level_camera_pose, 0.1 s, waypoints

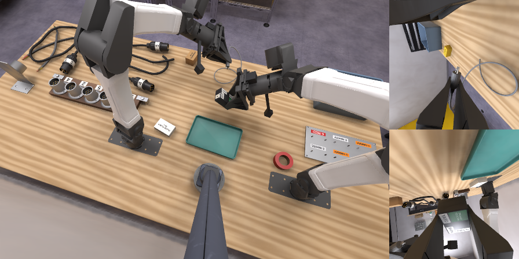R 123 524 351, -85 51 12, -16 -4 -99, 45. L 120 480 491, 86 50 -2, -47 82 31, 13. Camera 623, 0 91 42, 100 0 0
R531631338415551512484496401045 L530620373586550498453582531013

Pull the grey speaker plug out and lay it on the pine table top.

R531631338415552513483498401035 L530620373586551497453583531003
